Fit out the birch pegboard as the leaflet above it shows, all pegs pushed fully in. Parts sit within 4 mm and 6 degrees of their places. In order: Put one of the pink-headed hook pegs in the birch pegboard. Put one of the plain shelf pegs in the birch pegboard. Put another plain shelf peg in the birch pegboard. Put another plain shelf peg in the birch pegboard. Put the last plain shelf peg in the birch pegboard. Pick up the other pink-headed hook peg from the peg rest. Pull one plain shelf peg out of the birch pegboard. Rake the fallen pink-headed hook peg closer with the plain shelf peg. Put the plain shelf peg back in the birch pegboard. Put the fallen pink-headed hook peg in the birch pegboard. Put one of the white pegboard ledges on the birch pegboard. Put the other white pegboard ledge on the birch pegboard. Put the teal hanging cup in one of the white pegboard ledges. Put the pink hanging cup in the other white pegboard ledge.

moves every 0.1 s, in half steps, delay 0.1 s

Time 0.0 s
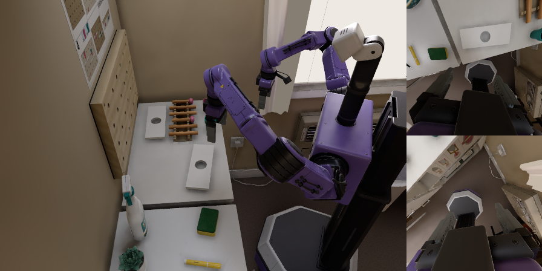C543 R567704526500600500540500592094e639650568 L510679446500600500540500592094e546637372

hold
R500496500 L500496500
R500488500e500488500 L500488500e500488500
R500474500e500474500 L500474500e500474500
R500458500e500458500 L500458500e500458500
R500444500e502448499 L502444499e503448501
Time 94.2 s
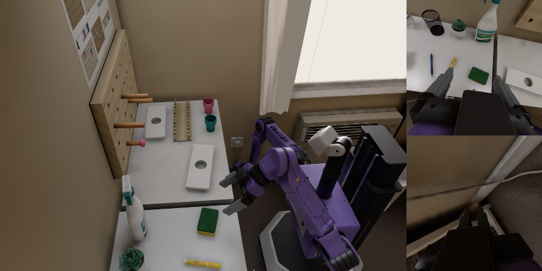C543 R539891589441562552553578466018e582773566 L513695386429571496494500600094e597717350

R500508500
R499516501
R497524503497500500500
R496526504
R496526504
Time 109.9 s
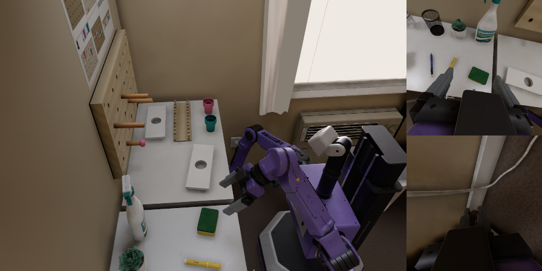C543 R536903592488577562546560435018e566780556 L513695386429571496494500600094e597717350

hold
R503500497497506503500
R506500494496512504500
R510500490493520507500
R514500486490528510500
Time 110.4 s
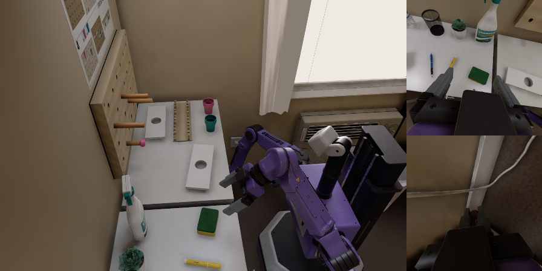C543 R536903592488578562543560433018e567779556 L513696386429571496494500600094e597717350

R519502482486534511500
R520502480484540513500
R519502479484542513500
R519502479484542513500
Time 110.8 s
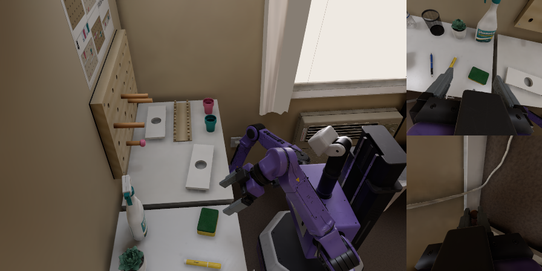C543 R539903589494581558527557423018e570779559 L513695386429571496494500600094e597717350

R516502479484542513500
R512500480484542513500
R507500482486538511500
R504500484486534511500
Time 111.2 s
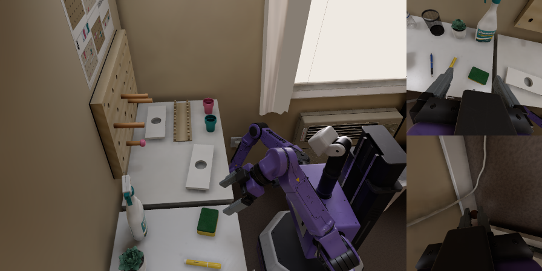C543 R541903585502587550500550413018e574779562 L513696386429571496494500600094e597717350

R503500486487534510500
R503498486487536513500
R502498484487538513500
R499498484486540514500
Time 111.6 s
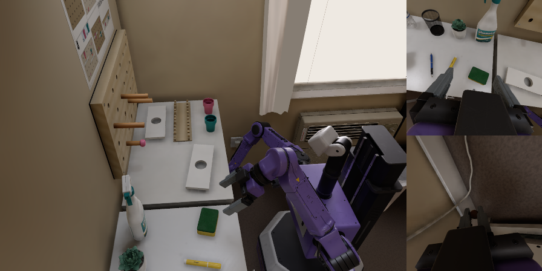C543 R542903583506590543479543412018e578779564 L513696386429571496494500600094e597717350

R496498484484540513500
R495496486484538513500
R493496487486536511500
R493496490487534510500
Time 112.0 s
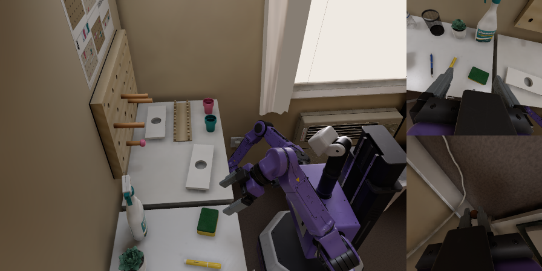C543 R542903580508594534459534416018e581780566 L513696386429571496494500600094e597717350

R492496491487534510500
R489494491486538511500
R486492491486540514500
R483492491484542515500
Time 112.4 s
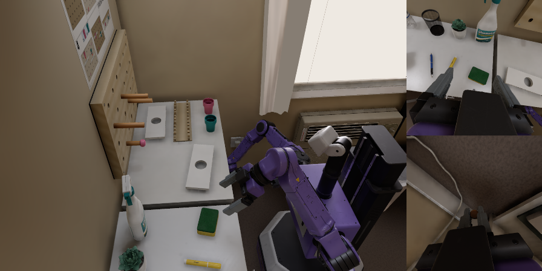C543 R540902579508596526441525424018e584780567 L513696386429571496494500600094e597717350

R483492494484542515500
R480492494484542513500
R482492496486540511500
R482492496487534510500
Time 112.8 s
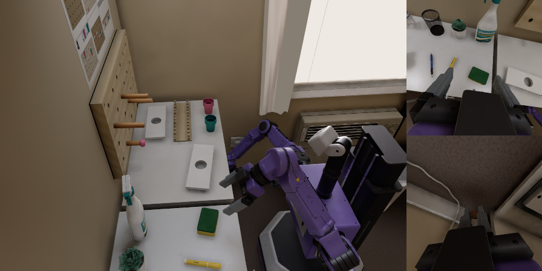C543 R537901577504599514420512441018e588781569 L513695386429571496494500600094e597717350

R487494498490526510500
R490496498493520507500
hold
hold
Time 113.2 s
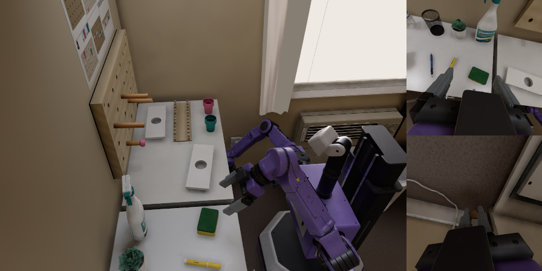C543 R535900577501600508412505452018e589782569 L513695386429571496494500600094e597717350

hold
R503500500501494499500
R510500502503488497500
R518500502507478493500
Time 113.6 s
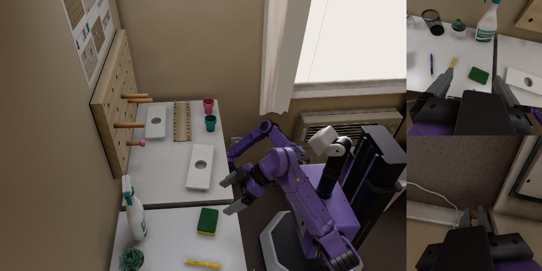C543 R535900577501600508411505454018e589782569 L513695386429571496494500600094e597717350

R524500502509470489500
R528502503511462486500
R528502503513458485500
R528502503516456485500
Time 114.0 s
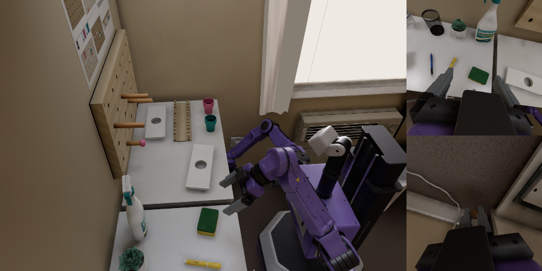C543 R539900577506599513422513439018e590781569 L513696386429571496494500600094e597717350

R520500503514456486500
R514498503514460486500
R507498504511464486500
R501498504511464486500
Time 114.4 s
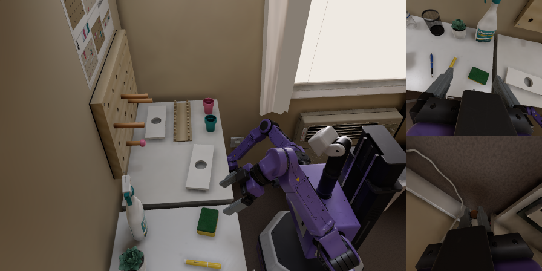C543 R542900578509597522438523425018e588780569 L513695386429571495494500600094e597717350

R499498507511464486500
R496498510513460487500
R494496511514458486500
R493496513513460487500
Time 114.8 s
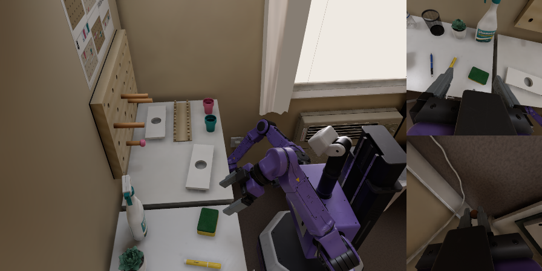C543 R542900579511595531457532416018e584779567 L513696386429571495494500600094e597717350

R491496514513464487500
R491496517511464486500
R490496518511462486500
R488494520513460485500
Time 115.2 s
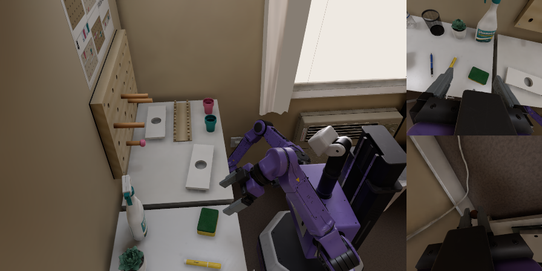C543 R541899581510591541482542411018e578778564 L513695386429571495494500600094e597717350

R490494521514458486500
R491494523514456486500
R493492524514454486500
R491492525514454486500e486496491
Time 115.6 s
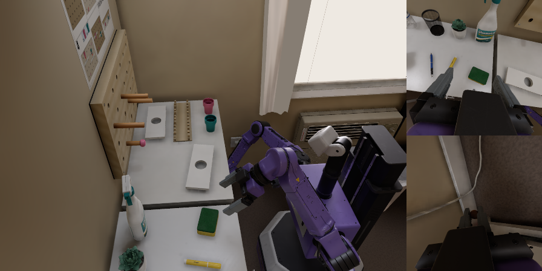C543 R539899585507587549508549413018e575777562 L513696386429571495494500600094e597717350

R490492527514454486500e490494493
R486494528513454487500e490494493
R481494529510454490500e499496499
R471496528507454493500
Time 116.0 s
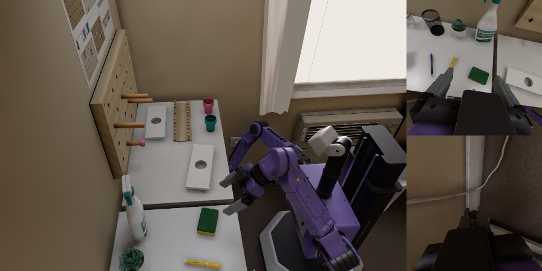C543 R538898589500583556531553421018e573776561 L513696386429571496494500600094e597717350

R466498528503454497500
R461500526501454499500
R460500525500458500500
R462502521500464500500
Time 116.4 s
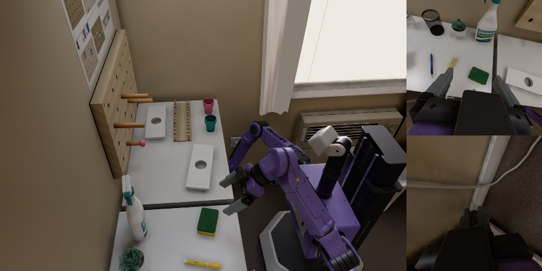C543 R533897594488581557552554434018e574776562 L513696386429571496494500600094e597717350

R464502518500470500500
R467504512499474501500
R470504510500480503500
R474506505501486501500
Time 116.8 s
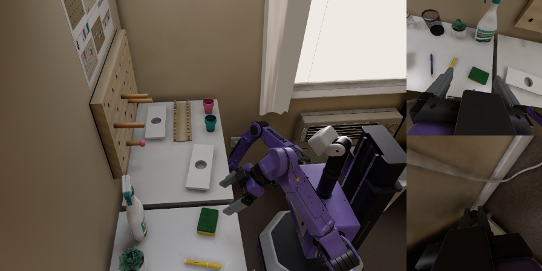C543 R526898597476582553565554446018e574777562 L513695386429571496494500600094e597717350

R477508503500492500500
R482510498
R487512498500498500500
R494512497
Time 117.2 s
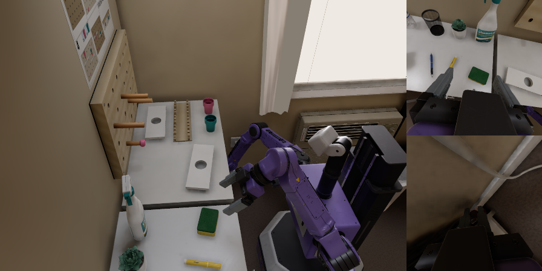C543 R522899598474581552567554449018e572779560 L513695386429571496494500600094e597717350

R497510497
hold
hold
hold
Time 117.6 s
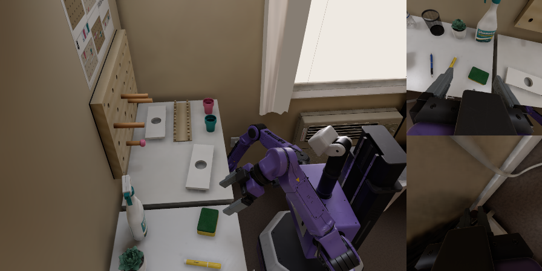C543 R522901597473581552567554450018e571780560 L513695386429571496494500600094e597717350

R501502499
R501506499
R504506499
R506506497
R510504499500502500500
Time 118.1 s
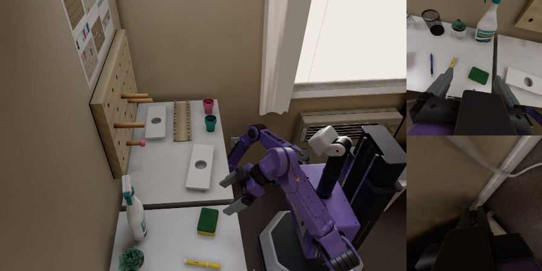C543 R522902597473581552567554450018e571781560 L513696386429571496494500600094e597717350

R513504499
R516504499499504499500
R518502499500504497500
R518502499500506497500
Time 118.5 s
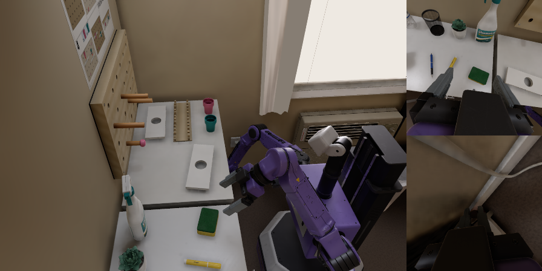C543 R523902597473581552566555449018e573781561 L513695386429571496494500600094e597717350

R520502497500508497500
R520504495500512497500
R520504495499512496500
R520502495499514496500
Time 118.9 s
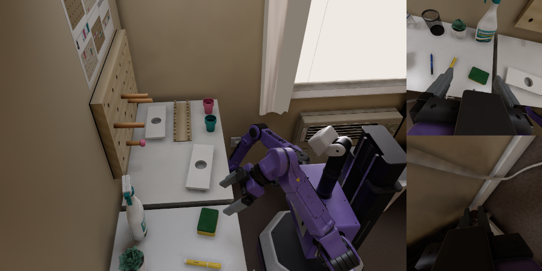C543 R526902596475581554563555446018e573781561 L513695386429571496494500600094e597717350

R520502495499514496500
R521502493500516497500
R521502490500516497500
R520504489500518497500
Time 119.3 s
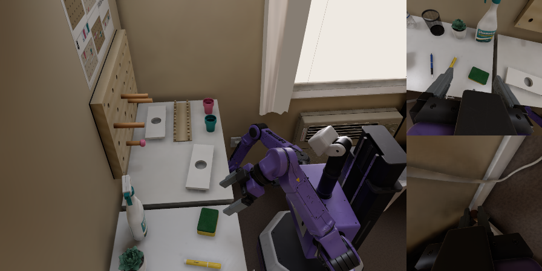C543 R529902596479581555559555441018e573780561 L513695386429571496494500600094e597717350

R520504489499518496500
R520502489497518497500
R520502489497518497500
R520502486497520497500
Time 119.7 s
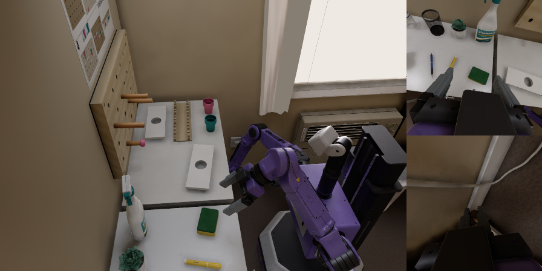C543 R533902594486581557552555435018e572780561 L513696386429571496494500600094e597717350

R517502486500520497500
R516500487500520497500
R513500490500516500500
hold
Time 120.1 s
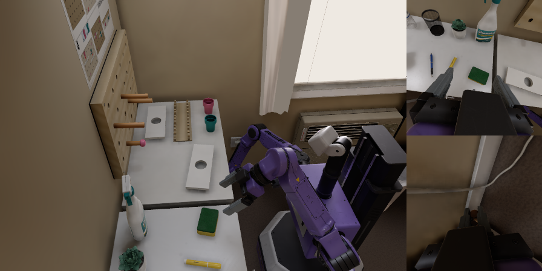C543 R535902592493581558546554430018e571780560 L513696386429571496494500600094e597717350

R503500497500506500500
hold
R500498500
hold
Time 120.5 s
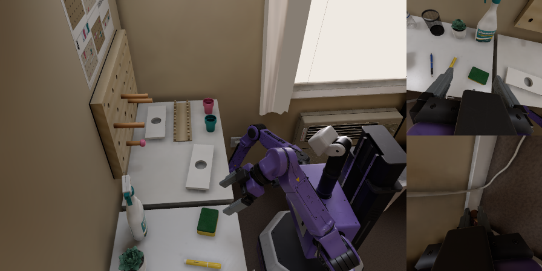C543 R536902591496581558542554427018e571780559 L513695386429571496494500600094e597717350

hold
hold
R497496503503496497500
R493490504506492494500
R489482508510486487500
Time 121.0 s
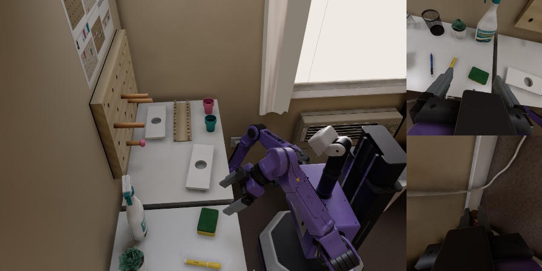C543 R536902591496581559543554428018e571780559 L513695386429571496494500600094e597717350

R484476510514480483500
R481474513519474479500
R481474513521470479500
R483480511521470485500
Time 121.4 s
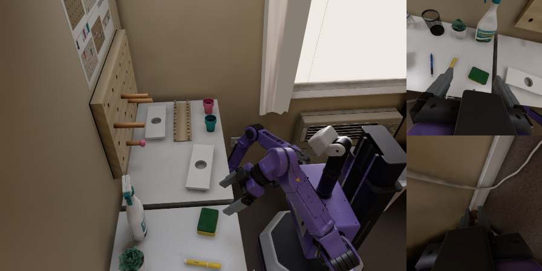C543 R534898593496576564556555438018e567778557 L513695386429571495494500600094e597717350

R486486508519472490500
R490492504514474495500
R491496503513476496500
R490496504514476497500
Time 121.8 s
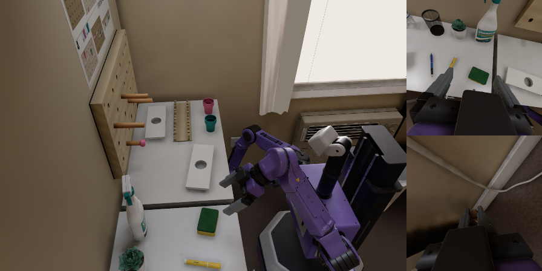C543 R531896594490570571569556454018e563778553 L513695386429571495494500600094e597717350

R489498506517472497500
R483496508518466499500
R479498510518460499500
R476498510518460499500
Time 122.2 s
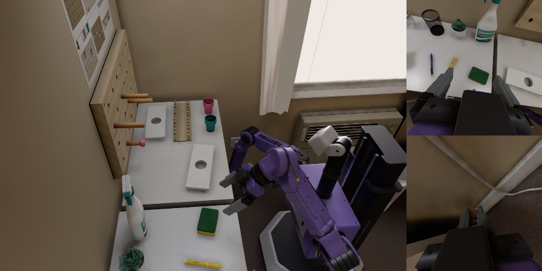C543 R529896596477562575577559475018e560779550 L513696386429571496494500600094e597717350

R474500508516460499500
R472500508513468499500
R472502508507474499500
R472504505503480500500
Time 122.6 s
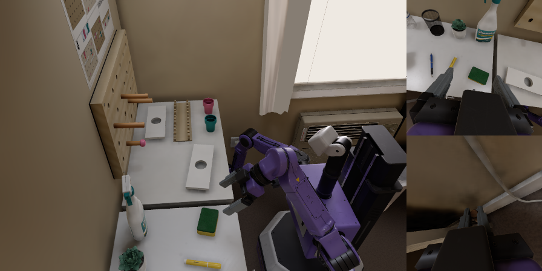C543 R525896597463557573580559494018e559781549 L513695386429571496494500600094e597717350

R474506505501484499500
R479508504500488500500
R484510504
R491510503
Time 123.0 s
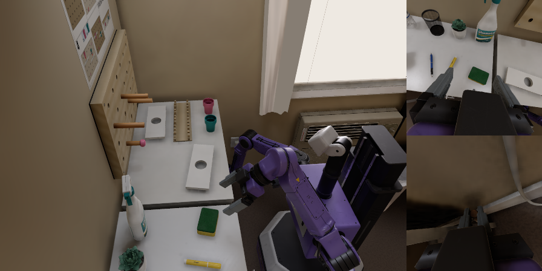C543 R521897598457557570581559501018e559783548 L513695386429571496494500600094e597717350

R496510501500498500500
R497508500
R500508500
R500508500
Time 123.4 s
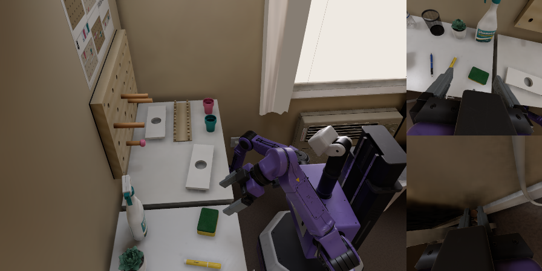C543 R520898598456557570581559502018e559785548 L513696386429571496494500600094e597717350

R500508500
R500506500500500500500
hold
hold
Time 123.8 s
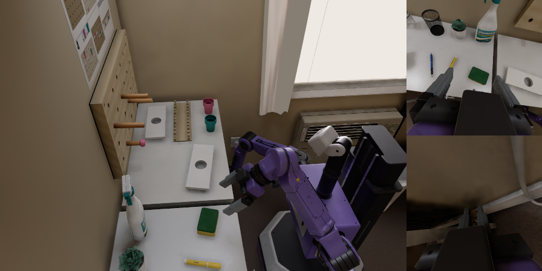C543 R520900598456556570580560502018e558787548 L513695386429571496494500600094e597717350

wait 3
R503502500
hold
hold
R509502497500504497500
R516502496500506497500
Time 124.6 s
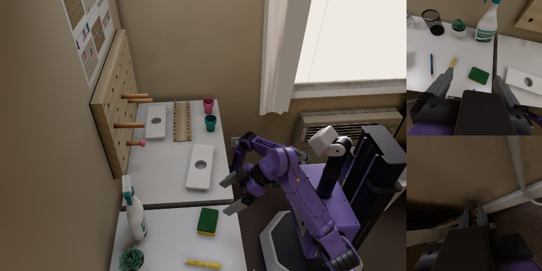C543 R520900598456556570580560503018e559787548 L513695386429571496494500600094e597717350

R520502495500508497500
R523502495500510497500
R526502495499510496500
R526504495499512496500
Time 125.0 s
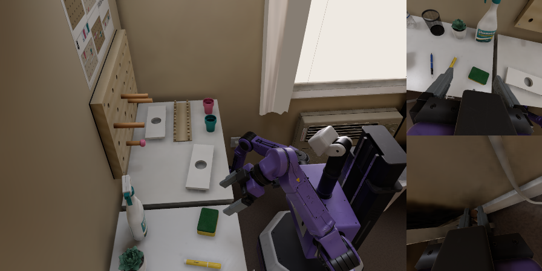C543 R522899597458555572579561499018e558787548 L513695386429570496494500600094e597717350

R526504495500514494500
R526506492500514494500
R526506492499516493500
R526506492497516494500
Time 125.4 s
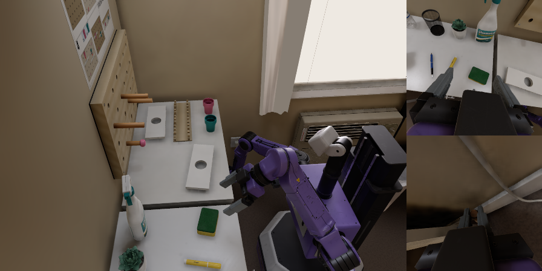C543 R526899597463555575579561494018e558786547 L513695386429570496494500600094e597717350

R524506493497516494500
R526506492499516496500
R523504492499516496500
R520504492499514496500
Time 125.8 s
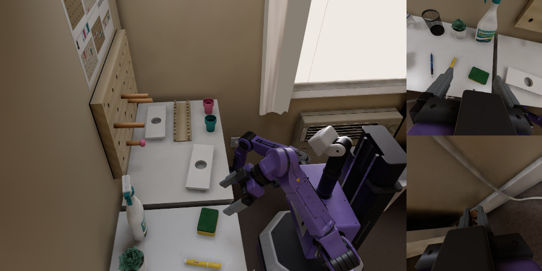C543 R529899595470556577578561487018e558786547 L513696386429570496494500600094e597717350

hold
hold
R501498499
hold
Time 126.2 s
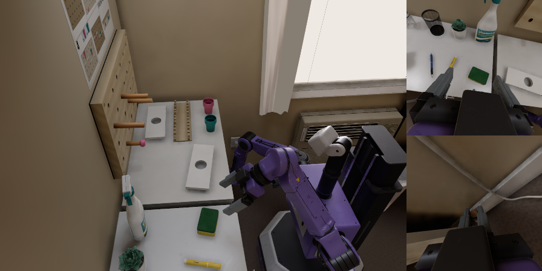C543 R532900594476557579578559481018e557786547 L513695386429571496494500600094e597717350

hold
hold
hold
hold
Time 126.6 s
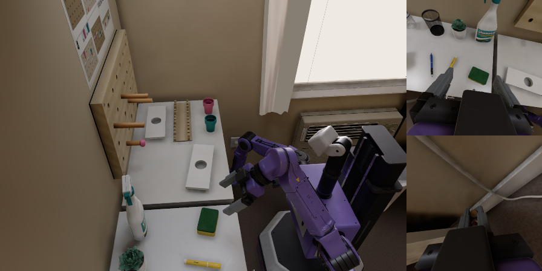C543 R532900594476557579578559481018e557786547 L513695386429571496494500600094e597717350

R499498501
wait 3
R503504497500506500500
R506508494500510500500
R510514490500516500500
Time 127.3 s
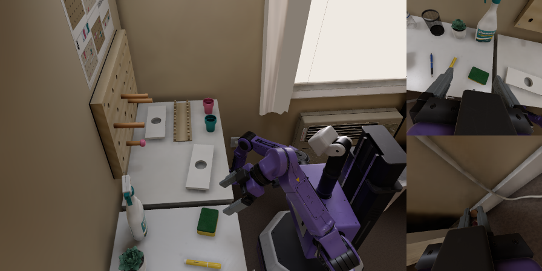C543 R532900594477557579578559480018e557785547 L513695386429571496494500600094e597717350

R511516489500520500500
R513518487500520500500
R510518490500518500500
R507516493500512500500
